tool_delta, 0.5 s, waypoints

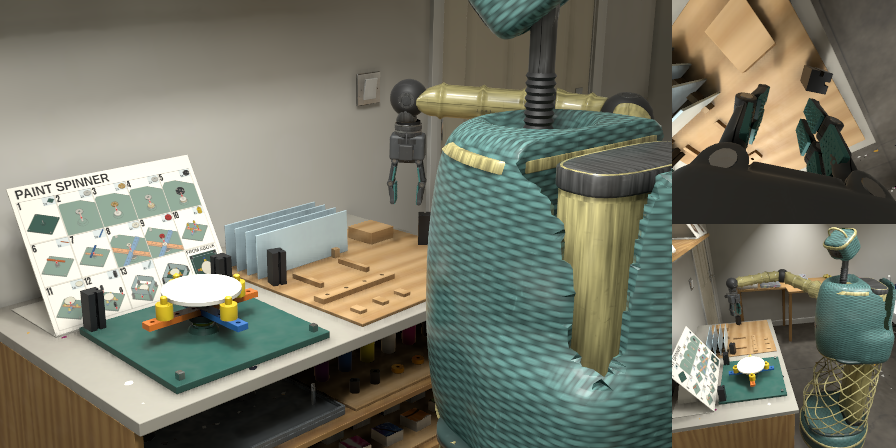R 163 592 2163, -1 100 -1, 99 1 -17, 48. Base. Camera 731, 0 29 96, 100 1 0

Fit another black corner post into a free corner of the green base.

R541541519499501491500 B500500500
